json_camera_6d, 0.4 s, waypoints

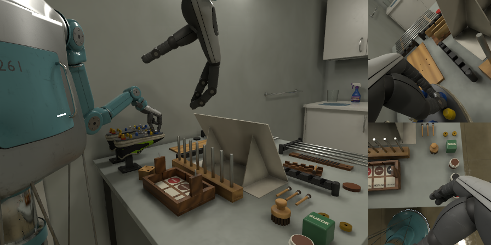R -21 -79 386, -66 61 44, 74 63 22, 96, tips 15 -12 123, 21 106 124, 4 106 125. L -151 39 1095, 4 98 19, -81 14 -56, 2, tips 23 -35 124, 16 -59 125, 6 -45 62. Base. Camera 416, -4 -98 -18
{"right": {"position": [-0.021, -0.079, 0.386], "rotation": [0.142, -0.470, 0.871, 0.742, 0.633, 0.221], "gripper": 0.096, "thumb": [0.015, -0.012, 0.123], "index": [0.021, 0.106, 0.124], "middle": [0.004, 0.106, 0.125]}, "left": {"position": [-0.151, 0.039, 1.095], "rotation": [0.579, 0.130, -0.805, -0.814, 0.145, -0.562], "gripper": 0.002, "thumb": [0.023, -0.035, 0.124], "index": [0.016, -0.059, 0.125], "middle": [0.006, -0.045, 0.062]}, "base": [0.000, 0.000, 0.000]}

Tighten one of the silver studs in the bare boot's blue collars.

{"right": {"position": [-0.020, -0.079, 0.386], "rotation": [0.142, -0.471, 0.871, 0.742, 0.633, 0.221], "gripper": 0.096, "thumb": [0.015, -0.012, 0.123], "index": [0.021, 0.106, 0.124], "middle": [0.004, 0.106, 0.125]}, "left": {"position": [-0.147, 0.039, 1.095], "rotation": [0.577, 0.122, -0.807, -0.815, 0.145, -0.561], "gripper": 0.006, "thumb": [0.023, -0.032, 0.124], "index": [0.016, -0.061, 0.125], "middle": [0.006, -0.045, 0.062]}, "base": [0.000, 0.000, 0.000]}
